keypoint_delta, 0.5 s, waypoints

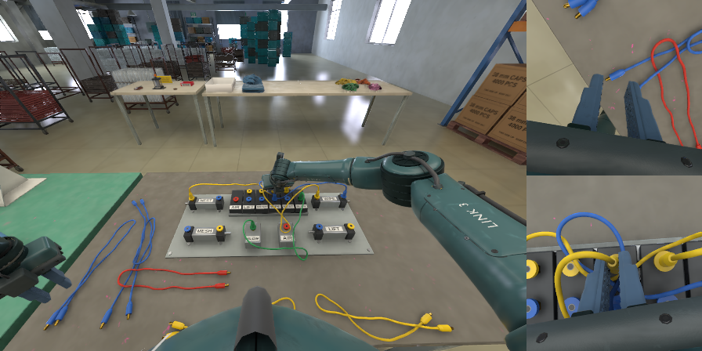R 46 500 542, -6 83 55, 99 -3 16, 11. L -457 434 142, 0 100 0, 62 0 79, 24. Base. Head -2 39. Camera 586, 0 63 78, 100 0 0

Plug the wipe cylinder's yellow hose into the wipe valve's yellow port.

R500505501511502500489502497 L500500502500501500500501500 B500500500 E500500
